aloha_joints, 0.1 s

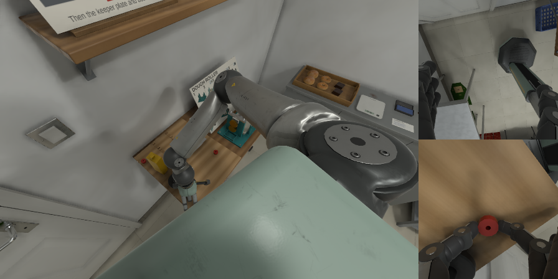R joints 75 19 -122 113 -59 -28 27, 323 -78 25, 1 1 -100, -90 44 -1, 20, tips 0 -20 145, 23 95 136, 0 18 146, -23 90 139. L joints 21 146 -7 115 -83 57 -166, 294 470 577, 0 -2 -100, 0 -100 2, 126, tips 0 76 145, 23 -74 147, 0 -74 147, -23 -74 147. Torso joints 934. Base. Head -36 56. Camera 111 -40 768, 45 -33 -83, -59 -81 0
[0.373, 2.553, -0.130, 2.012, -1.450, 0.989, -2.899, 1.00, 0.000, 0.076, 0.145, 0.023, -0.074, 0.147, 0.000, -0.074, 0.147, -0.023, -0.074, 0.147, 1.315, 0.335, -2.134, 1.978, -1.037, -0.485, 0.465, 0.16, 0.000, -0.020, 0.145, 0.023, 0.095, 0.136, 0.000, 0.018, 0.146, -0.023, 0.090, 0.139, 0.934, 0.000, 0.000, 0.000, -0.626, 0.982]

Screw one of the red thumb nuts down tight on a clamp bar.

[0.373, 2.553, -0.130, 2.011, -1.450, 0.989, -2.899, 1.00, 0.000, 0.076, 0.145, 0.023, -0.074, 0.147, 0.000, -0.074, 0.147, -0.023, -0.074, 0.147, 1.314, 0.337, -2.134, 1.978, -1.035, -0.483, 0.464, 0.04, 0.000, -0.010, 0.141, 0.023, 0.089, 0.140, 0.000, 0.002, 0.140, -0.023, 0.089, 0.139, 0.933, 0.000, 0.000, 0.000, -0.623, 0.981]
